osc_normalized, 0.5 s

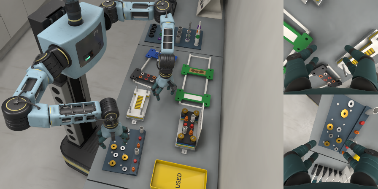R 416 -299 131, 0 0 -100, 77 64 0, 67, tips 19 -42 127, 19 42 127, -19 41 127, -19 -41 127. L 470 91 85, 0 0 -100, -54 -84 0, 67, tips 19 42 131, 19 -42 131, -19 -42 131, -19 41 131. Base. Camera 799 -768 1115, -31 58 -75, 88 47 1

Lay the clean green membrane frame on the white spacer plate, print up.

[0.000, 0.000, 0.000, 0.000, 0.000, 0.000, -0.21, 0.000, 0.000, 0.000, 0.000, 0.000, 0.000, 0.000, 0.000, 0.000, 0.000, 0.000, 0.000, 0.405, 0.316, -0.010, 0.003, 0.000, 0.569, -0.21, 0.000, 0.000, 0.000, 0.000, 0.000, 0.000, 0.000, 0.000, 0.000, 0.000, 0.000, 0.000, 0.000, 0.000, 0.000]
